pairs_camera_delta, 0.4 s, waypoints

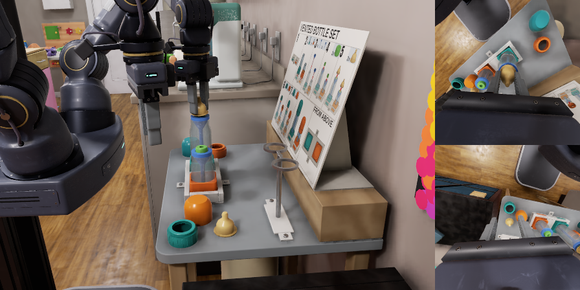R -112 -21 623, 3 93 36, -35 -33 88, 46. L -47 -96 925, 3 93 36, 64 -30 71, 29. Base. Camera 432, -3 -93 -36

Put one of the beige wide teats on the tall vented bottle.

R: position x=+0 y=+0 z=+0 | L: position x=+0 y=-1 z=-1 rotation rx=+0.1 ry=+0.0 rz=+0.0 grip=+11 | base forward=+0 left=+0 turn_left=+0.0
